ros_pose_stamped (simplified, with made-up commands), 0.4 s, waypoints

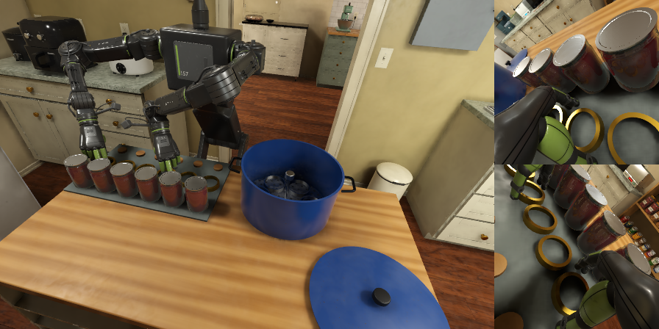R 442 -225 29, -1 0 -100, 73 68 -1, 88, tips 15 -4 125, 23 99 125, 6 99 125, -10 40 65, -21 39 59. L 423 24 30, 0 1 -100, -73 -68 -1, 87, tips 15 5 124, 23 -95 127, 6 -99 125, -10 -40 66, -21 -39 60. Base. Camera 995 482 596, -77 -21 -60, -30 95 5
right_pose: {position: {x: 0.4416, y: -0.2251, z: 0.0286}, orientation: {x: -0.397, y: -0.918, z: 0.002, w: 0.006}}
right_gripper: {position: 0.0882}
right_thumb: {thumb_x: 0.0151, thumb_y: -0.0040, thumb_z: 0.1249}
right_index: {index_x: 0.0234, index_y: 0.0990, index_z: 0.1253}
right_middle: {middle_x: 0.0062, middle_y: 0.0995, middle_z: 0.1251}
right_ring: {ring_x: -0.0100, ring_y: 0.0404, ring_z: 0.0653}
right_little: {little_x: -0.0212, little_y: 0.0390, little_z: 0.0590}
left_pose: {position: {x: 0.4231, y: 0.0243, z: 0.0298}, orientation: {x: -0.918, y: 0.397, z: 0.001, w: 0.007}}
left_gripper: {position: 0.0868}
left_thumb: {thumb_x: 0.0149, thumb_y: 0.0047, thumb_z: 0.1242}
left_index: {index_x: 0.0232, index_y: -0.0954, index_z: 0.1273}
left_middle: {middle_x: 0.0063, middle_y: -0.0988, middle_z: 0.1255}
left_ring: {ring_x: -0.0097, ring_y: -0.0402, ring_z: 0.0659}
left_little: {little_x: -0.0213, little_y: -0.0387, little_z: 0.0600}
base: {forward: 0.0000, left: 0.0000, turn_left: 0.000}

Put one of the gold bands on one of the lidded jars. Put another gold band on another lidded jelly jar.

right_pose: {position: {x: 0.4416, y: -0.2244, z: 0.0268}, orientation: {x: -0.397, y: -0.918, z: 0.001, w: 0.004}}
right_gripper: {position: 0.0879}
right_thumb: {thumb_x: 0.0152, thumb_y: -0.0048, thumb_z: 0.1252}
right_index: {index_x: 0.0235, index_y: 0.0980, index_z: 0.1252}
right_middle: {middle_x: 0.0062, middle_y: 0.0979, middle_z: 0.1251}
right_ring: {ring_x: -0.0101, ring_y: 0.0397, ring_z: 0.0657}
right_little: {little_x: -0.0210, little_y: 0.0391, little_z: 0.0603}
left_pose: {position: {x: 0.4221, y: 0.0249, z: 0.0273}, orientation: {x: -0.918, y: 0.397, z: 0.000, w: 0.007}}
left_gripper: {position: 0.0890}
left_thumb: {thumb_x: 0.0149, thumb_y: 0.0053, thumb_z: 0.1244}
left_index: {index_x: 0.0234, index_y: -0.0991, index_z: 0.1259}
left_middle: {middle_x: 0.0064, middle_y: -0.0982, middle_z: 0.1255}
left_ring: {ring_x: -0.0107, ring_y: -0.0402, ring_z: 0.0659}
left_little: {little_x: -0.0213, little_y: -0.0397, little_z: 0.0590}
